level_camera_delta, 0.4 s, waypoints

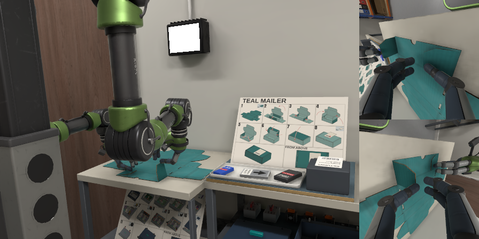R -93 340 1149, -56 70 44, -66 -70 26, 8, tips 0 -7 142, 12 18 147, -12 18 147. L -223 382 1223, 67 70 -27, -56 70 44, 18, tips 0 18 145, 12 -17 146, -12 -17 146. Base. Camera 418, -1 16 99, 100 6 0

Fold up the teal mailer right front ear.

R462530522500500501518t500482505i500501500m500501500 L499507499500500500524t500523504i500501499m500501499 B500500500
